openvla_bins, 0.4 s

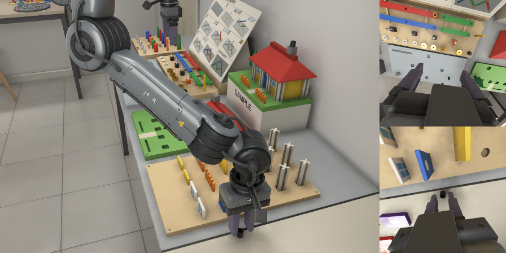R 115 223 730, 1 83 55, 95 -17 25, 28. L -77 -349 1275, 1 83 55, 30 53 -80, 94. Base. Camera 611, -1 -83 -55

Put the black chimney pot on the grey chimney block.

128 139 136 128 130 127 77 128 128 128 128 128 128 255 128 128 128
